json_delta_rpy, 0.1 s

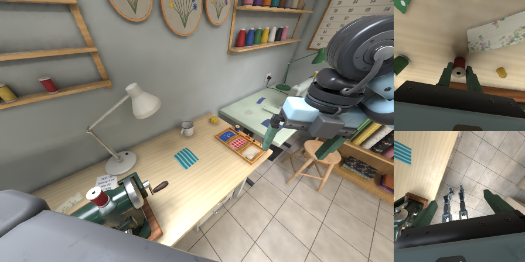R 402 -158 412, 0 0 -100, 0 -100 0, 110. L 102 642 34, -18 -18 -97, 72 -69 -1, 31. Base. Camera 144 19 650, 74 17 -65, 22 -97 0

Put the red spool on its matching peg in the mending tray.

{"left": {"grip": 0.21}}
